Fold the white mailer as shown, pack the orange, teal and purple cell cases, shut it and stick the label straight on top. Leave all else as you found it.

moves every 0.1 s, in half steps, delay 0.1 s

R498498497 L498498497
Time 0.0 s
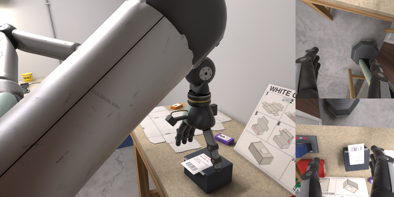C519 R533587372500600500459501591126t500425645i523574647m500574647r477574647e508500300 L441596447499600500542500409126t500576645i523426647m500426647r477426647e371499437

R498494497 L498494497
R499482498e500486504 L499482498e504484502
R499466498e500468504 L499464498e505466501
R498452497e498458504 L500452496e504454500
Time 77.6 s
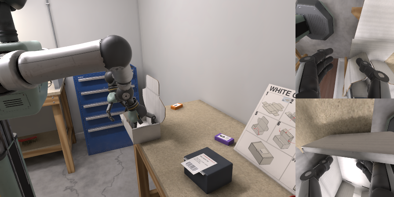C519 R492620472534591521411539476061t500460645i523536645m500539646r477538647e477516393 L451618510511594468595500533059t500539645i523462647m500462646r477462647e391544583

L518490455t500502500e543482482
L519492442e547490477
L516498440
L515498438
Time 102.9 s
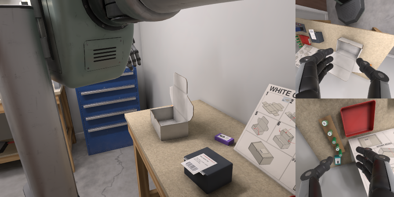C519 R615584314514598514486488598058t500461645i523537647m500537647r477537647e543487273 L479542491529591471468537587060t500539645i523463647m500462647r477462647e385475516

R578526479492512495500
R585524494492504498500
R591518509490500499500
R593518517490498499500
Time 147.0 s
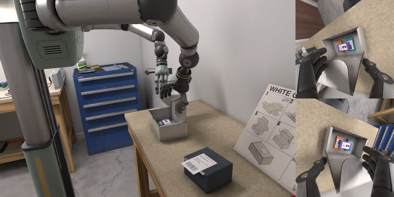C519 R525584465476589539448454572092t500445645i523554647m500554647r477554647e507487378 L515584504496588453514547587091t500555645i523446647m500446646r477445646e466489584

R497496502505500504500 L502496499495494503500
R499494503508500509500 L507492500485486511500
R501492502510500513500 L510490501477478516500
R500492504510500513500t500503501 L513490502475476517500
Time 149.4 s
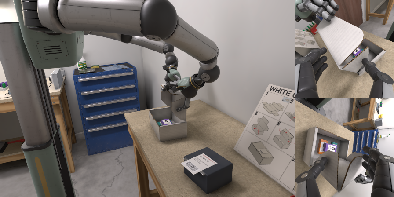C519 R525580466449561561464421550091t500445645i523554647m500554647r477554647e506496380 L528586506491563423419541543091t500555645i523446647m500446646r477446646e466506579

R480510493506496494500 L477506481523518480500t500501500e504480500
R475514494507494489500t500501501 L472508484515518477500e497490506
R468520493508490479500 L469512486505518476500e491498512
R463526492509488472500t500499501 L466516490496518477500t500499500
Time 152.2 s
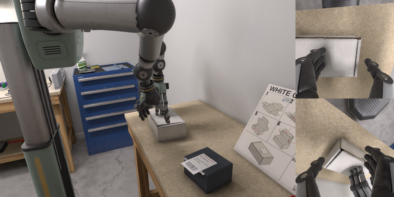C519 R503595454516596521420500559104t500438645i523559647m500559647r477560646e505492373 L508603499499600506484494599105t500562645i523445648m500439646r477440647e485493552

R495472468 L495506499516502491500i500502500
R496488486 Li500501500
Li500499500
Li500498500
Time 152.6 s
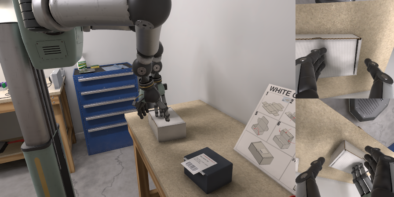C519 R503592449516596521420500559104t500438645i523559647m500559647r477560646e503489369 L508603498503599512484489598105t500562645i523446647m500439646r477440647e486492549

Li500497500
L497504502502500499500i500496500
R499498491499496498500t500503500i500499499m500500499r500497500 L498498501t500497499i500502500m500502500r500502500
R504496463495486491500t500506500i500496499m500496499r500494500 L497472499t500494500i500505500m500506500r500505500
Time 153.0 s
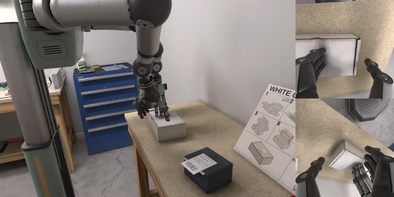C519 R503592449516597521419500558103t500438645i523559647m500559647r477559646e502489368 L508603499503599511485489598104t500561645i523444647m500440646r477440647e486492549

R506494436493476483500t500509500i500493499m500493499r500491500 L498450501498500501500t500491500i500509500m500509500r500509500
R507494424491472480500t500511500i500491500m500490500r500489500 L499454510483498503500t500489500i500511500m500511500r500511500
R507494422490472478500t500509500i500489500m500489500r500488500 L500474521469496507500i500511500m500511500r500511500
R508494426490472478500t500507500i500488500m500489500r500488500e441494423 L503484528463496508500t500493500i500511500m500512500r500511500
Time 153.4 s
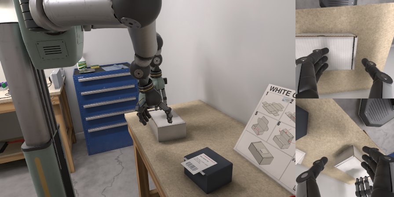C519 R506591433525595519410515541083t500448645i523549646m500549646r477548646e493488354 L508595500501600500483500599082t500551645i523455647m500451646r477451647e482488560

R507494429491470480500t500506500i500488500m500488500r500488500e426498421 L504488530463496508500t500495500i500511500m500512500r500511500
R509494425491470480500t500506500i500488500m500488500r500488500e406510416 L505488527463496508500t500494500i500512500m500512500r500512500
R511494419490470478500t500507500i500489500m500488500r500488500e393514421 L504488526461498509500t500492500i500512500m500512500r500512500
R508494419490470478500t500509500i500488500m500488500r500488500 L504486526461498509500t500491500i500512500m500512500r500512500
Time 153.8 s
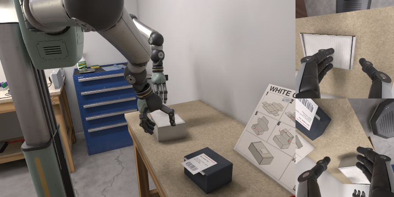C519 R508590417535592518407531519063t500454645i523535646m500536646r477533646e473489336 L509592505495596473480526594062t500545645i523468647m500465646r477465647e471491578

R509496421490472478500t500509500i500488500m500488500r500489500 L502488527463496508500t500491500i500512500m500512500r500512500
R509496425491472480500t500510500i500495500m500495500r500495500 L502488527463496508500t500490500i500506500m500512500r500512500
R509494425491470480500t500511500i500496500m500495500r500496500 L504490530463496508500t500489500i500506500m500506500r500507500
R511494424490470478500t500512500i500497500m500497500 L504492530461496509500t500488500i500504500m500505500r500505500e467518526
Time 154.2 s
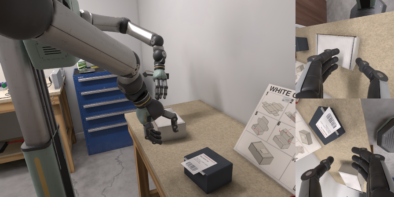C519 R511589400544588521411545497043t500465645i523526646m500526646r477524646e448489324 L510590510490584447475549583039t500535645i523478647m500478647r477478647e461495587

R512494421490470478500t500501500i500499500m500499500r500499500 L504492526465496507500t500487500m500504500r500504500e476516519
R510494422490470478500t500509498i500494499m500494499r500494499 L501494513480498502500t500493500m500501500r500501500
R508498423491470477500t500502499i500499500m500499500r500500501 L499498505494500501500t500491497i500506498m500506498r500507498
R509510437494474478500t500505500r500501500 Lt500498500i500501500m500501500r500501500
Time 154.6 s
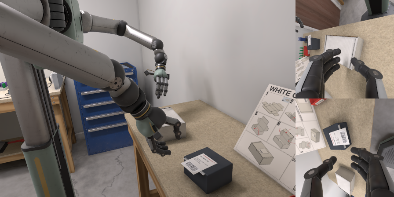C519 R514588383552582525423558474031t500472644i523522646m500522646r477521646e429487321 L511588514489574434472562574025t500524645i523482647m500481646r477481646e458497590

R511526452497480476500t500506499i500498500m500498500r500499500e495490499 Lt500496500
R512546472504488472500t500516495i500492498m500492498r500492497e539498503 Lt500491497i500503499m500503499r500503499
R507554491511496471500t500501500i500501500m500501500r500501500e566512505 Lt500499500i500499500m500500501r500499500
R502536499507500480500i500503501m500503501e554514505 L498500501t500498500i500500499m500501500r500501500
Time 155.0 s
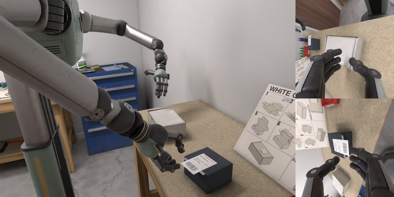C519 R517597376564570533438572469019t500482642i523518645m500518645r477518645e434487322 L511589514489574434472561574016t500518643i523485646m500484646r477484646e458497590

R497512502t500494503 Lt500502502i500497501m500498501r500498501
Lt500501501
hold
hold
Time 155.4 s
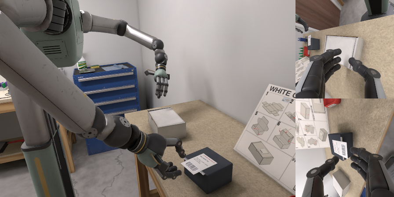C519 R516598376566567533440574469029t500476645i523523647m500523647r477523646e436488322 L511589513489574434472561574019t500519645i523482647m500482647r477483647e458497590

hold
hold
R499498505502500499500
hold
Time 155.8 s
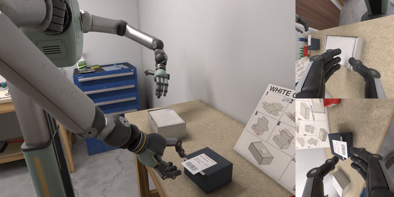C519 R517598376566567533440574470029t500475645i523523647m500523647r477523646e437488322 L511589513489574434472561574019t500519645i523482647m500482647r477482647e458497590

hold
R501502502t500501500i500499500m500499500
R518522508501498497500t500504500i500496500m500496500r500497500
R537542515501498495500t500505500i500495500m500495500r500496500
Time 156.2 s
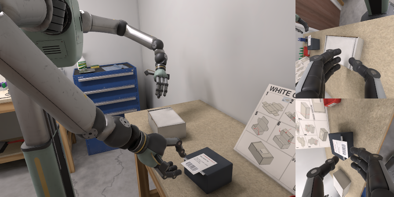C519 R518600377567566534441575470027t500476645i523522647m500522647r477522646e440489323 L511588513489574434472561574019t500519645i523482647m500482647r477482647e458497590

R540544521t500505500i500495500m500495500r500496500e573536522
R531528517501500497500t500504500i500496500m500496500r500496500e544530516
R512514509t500503499i500499500m500499500r500499500e518518508
R500500504t500506498i500497499m500497499r500498499
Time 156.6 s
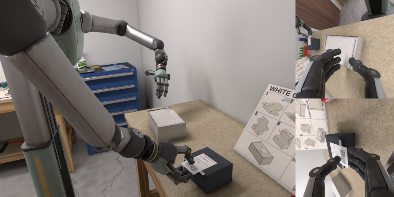C519 R525608380568564535443577470018t500481645i523517647m500517647r477518646e451495326 L511589513488574434472561574019t500519645i523482647m500482647r477482647e458497590

Rt500501500i500499500m500499500r500498500
Rt500502500i500499500m500499500r500499500
Rt500499501r500500501
Rt500503500i500496500m500496500r500497500
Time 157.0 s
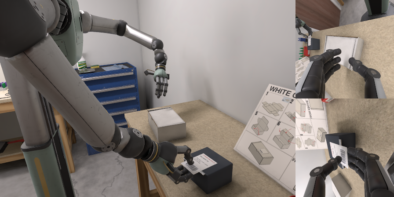C519 R525607380568564535443577470014t500484644i523516646m500516646r477517646e451495326 L511588513489574434472561574019t500519645i523482647m500482647r477482647e458497590

Rt500504500i500495500m500495500r500496500
Rt500504500m500495500r500495500
Rt500504500i500495500m500495500r500496500
Rt500504500i500495500m500495500r500496500
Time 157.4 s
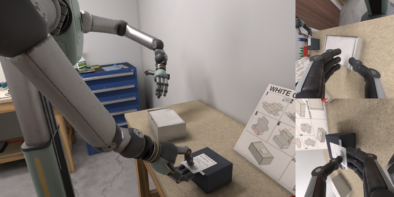C519 R525607380568564535443577470005t500487645i523511647m500510647r477512646e451495326 L511589513489574434472561574019t500519645i523482647m500482647r477482647e458497590

R498498501t500504500i500495500m500495500r500495500
Rt500504500i500495500m500495500r500495500
Rt500504500r500495500
Rt500501500i500499500m500499500r500500499
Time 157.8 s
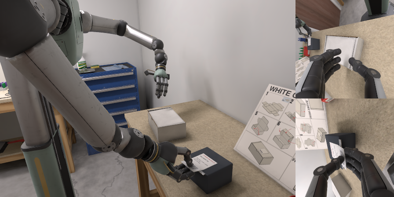C519 R525607380568564535443577470000t500490645i523505647m500507647r477507647e451495326 L511589513489574434472561574019t500519645i523482647m500482647r477482647e458497590

Rt500503498i500499499m500497498r500500499
Rt500504498i500499499m500496498r500499499
Rr500499500
R498496501t500505498i500499499m500495498r500498500
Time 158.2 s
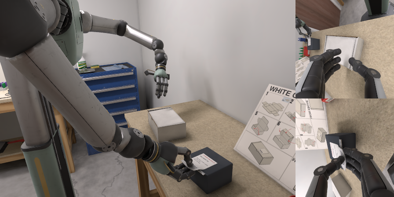C519 R525607380568564535443577470000t500491644i523504646m500507647r477506646e451495326 L511589513489574434472561574019t500519645i523482647m500482647r477482647e458497590

R505480504
R514464508i500499500
R519454512
R521450513t500503499
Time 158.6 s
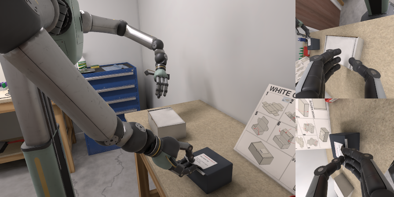C519 R528601382568564535443577470000t500492644i523503645m500507647r477505646e448493325 L511589513489574434472561574019t500519645i523482647m500482647r477482647e458497590

R523446515
R523444515m500497499
R521434513m500496499
R515432510
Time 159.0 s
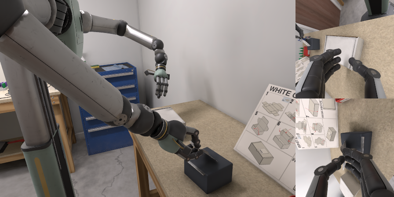C519 R533589385568564535443577470000t500492644i523503646m500507647r477505646e443489323 L511589513489574434472561574019t500519645i523482647m500482647r477482647e458497590

R506454506t500503499
R499482503
hold
hold
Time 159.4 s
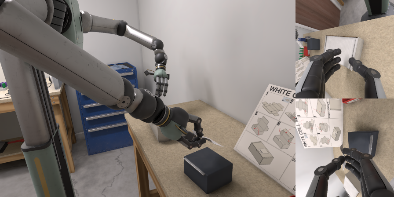C519 R534583385568564535443577470000t500492644i523503646m500507647r477505646e440487322 L511589513489574434472561574019t500519645i523482647m500482647r477482647e458497590

R486500543501504502500m500495498
R471500584499506503500
R463500603499508503500
R464500600499508503500
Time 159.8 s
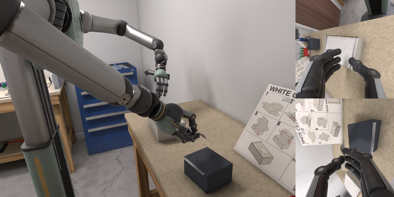C519 R530584399568565532441576472000t500492644i523503646m500507647r477505646e446490324 L511589513489574434472561574019t500519645i523482647m500482647r477482647e458497590

R464500600499508503500
R464500597499508503500e577536532
R464500597499508503500
R467498598498508501500
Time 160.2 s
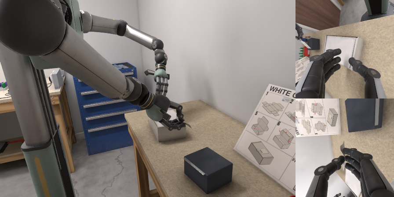C519 R523584420569567528438574476000t500492644i523503646m500506647r477505646e462498330 L511588513489574434472561574019t500519645i523482647m500482647r477482647e458497590

R464500600498508501500
R466500596498508501500e583566574
R467500586499508503500e579562583
R472500575501506502500e583544595
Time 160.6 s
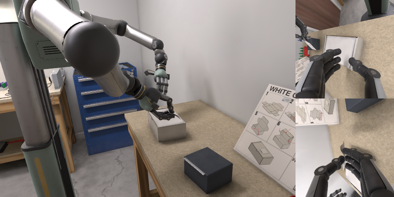C519 R516584441569569523435573479000t500492644i523503646m500506647r477505646e479512346 L511589514489574434472561574019t500519645i523482647m500482647r477482647e458497590

R473500569501506502500e610512628
R475500568498506501500e623478658
R476500565498506501500
R476500565498506501500e554488612
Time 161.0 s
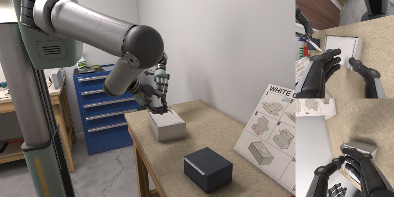C519 R511585455569570521433572481000t500492644i523503646m500506647r477505646e502509375 L511589514489574434472561574019t500519645i523482647m500482647r477482647e458497590

R468500579498508501500e522528585
R465506583499508503500e496564560 L499498487
R473526569499506503500e482578541 L516502449
R485546546 L532506412
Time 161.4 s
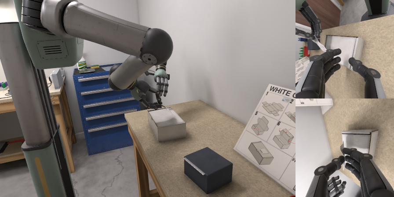C519 R506587472569570516431571483000t500492644i523503646m500506647r477505646e504517392 L512589510489574434472562574019t500519645i523482647m500482647r477482647e460498588

R496556521501502502500 L539510393
R500556504 L537514393500498500500
R500552500 L526522394
R497542499 L514526406
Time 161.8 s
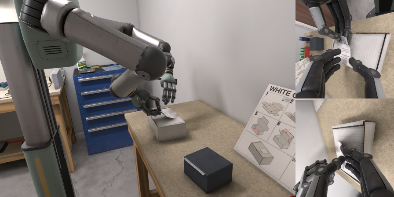C519 R506599475569571515431570484000t500492644i523503646m500506647r477505646e500527395 L520593487488574434472561574019t500519645i523482647m500482647r477482647e471504574

R495522499 L504514444
R495506499 L500502484
hold
hold
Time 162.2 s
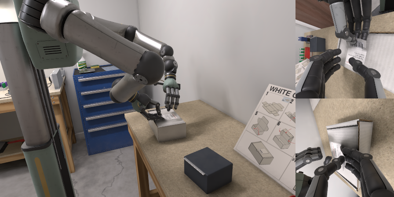C519 R506603475569571516431570484000t500492644i523503646m500506647r477505646e499529395 L521595480489574434472562573019t500519645i523482647m500482647r477482647e474507569

hold
hold
R496498498
R495498496
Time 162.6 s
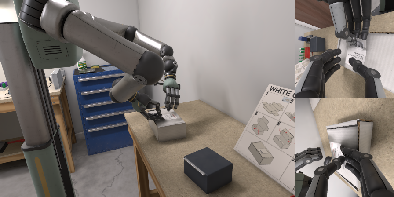C519 R506603475569571516431570484000t500492644i523503646m500507647r477505646e499529394 L521595480489574434472562573019t500519645i523482647m500482647r477482647e474507569

hold
hold
L499502498
R495498499 L498524489e509508481
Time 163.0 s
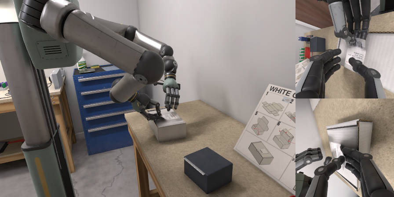C519 R506603475569571516431570484000t500492644i523503646m500507647r477505646e499528394 L522595480489574434472562573019t500519645i523482647m500482647r477482647e474507569

R494498497 L498548480
L500546484
L499532494
L497518499
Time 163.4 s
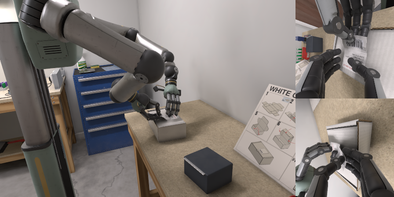C519 R505602474569571516431571484000t500492644i523503646m500507647r477505646e499528395 L522603478489574434472562573014t500514642i523482647m500482647r477482647e475511564

Lt500507503
Lt500510504
Lt500512505
Rm500496498 Lt500514505
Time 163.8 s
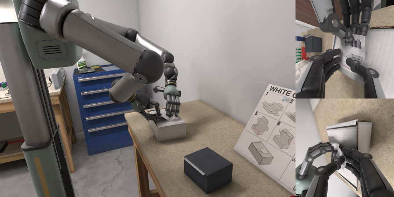C519 R505603474569571516431570484000t500492644i523503646m500507647r477505646e499528395 L522604478489574434472562573012t500512642i523482647m500482647r477482647e475511564

R499496498t500501500m500499500 Lt500516505
R500494500t500499500m500501500 Lt500517506
R502494499i500501500r500501500 Lt500518506
R503494501t500499500i500502500m500501500r500502500 L497510499t500519506
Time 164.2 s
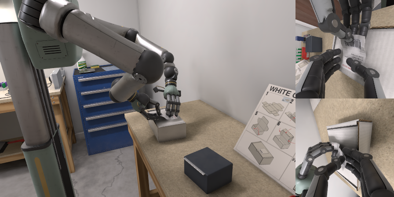C519 R506602475569571516431570484000t500491645i523503646m500508647r477505646e499528394 L522603478489574433472562573014t500513643i523482647m500482647r477482647e475511564

R503494501t500498500m500501500 Lt500520506
R502494499t500496500i500504500m500504500r500504500 Lt500521506
R492496498t500493500i500509500m500509499r500507500 Lt500523506
R484498496t500492500i500511501m500512499r500509501 Lt500524505
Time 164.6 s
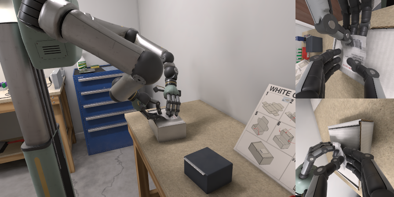C519 R506601475569571516431571484005t500488645i523507645m500511648r477509646e499528394 L522603477489574433472562573014t500514643i523482647m500482647r477482647e475511564

R474498495m500511498 Lt500525505
R464496493 Lt500525505
R454494492i500503500r500502500 Lt500526505
R448494491
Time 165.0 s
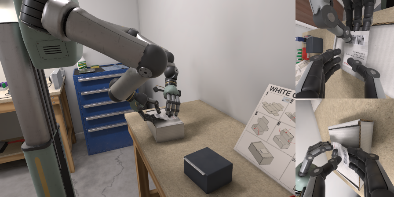C519 R502601473570570516432571485017t500482645i523516646m500518647r477516646e503523400 L521603477488573433472562573016t500516643i523482647m500482647r477482647e475511564

R458494492t500499500i500501500r500501500 Lt500526505
Rm500499500 Lt500526505
Rm500497500 Lt500526505
Rm500496501
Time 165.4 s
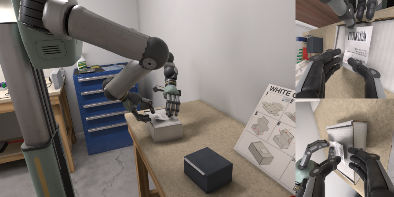C519 R497600472569571516431571484020t500482645i523517646m500520646r477517646e504520405 L522603477489573433472562573017t500516643i523482647m500482647r477482647e475511563

hold
Lt500527505
R501500502
hold
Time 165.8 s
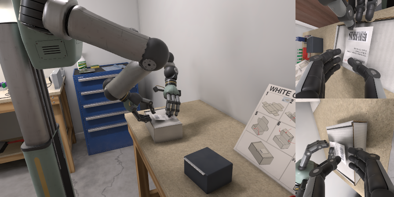C519 R497600473569571516431571484018t500481645i523517646m500517647r477517646e504521404 L522602477489573433472562573017t500517643i523482647m500482647r477482647e475511563

hold
R500500500 Lt500527505
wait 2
R499490498499500503500e493510469 L497492506t500528505
R497480495498498508500 L494472513500500500500
